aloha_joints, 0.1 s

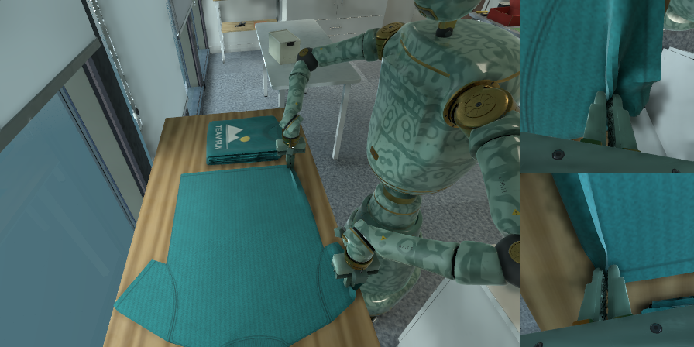R joints 75 36 -106 101 -136 78 -41, 407 -166 815, 0 0 -100, 100 2 0, 4. L joints 48 72 -82 113 81 -75 -21, 330 363 815, 0 1 -100, -100 -1 0, 4. Torso joints 373. Base. Camera 589 743 1617, -5 -74 -68, -99 10 -4
[0.845, 1.255, -1.425, 1.980, 1.413, -1.309, -0.359, 0.04, 1.302, 0.636, -1.858, 1.758, -2.365, 1.356, -0.720, 0.04, 0.373, 0.000, 0.000, 0.000]

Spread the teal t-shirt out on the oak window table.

[0.838, 1.278, -1.428, 2.014, 1.404, -1.310, -0.343, 0.05, 1.302, 0.649, -1.864, 1.796, -2.382, 1.365, -0.695, 0.00, 0.373, 0.000, 0.000, 0.000]
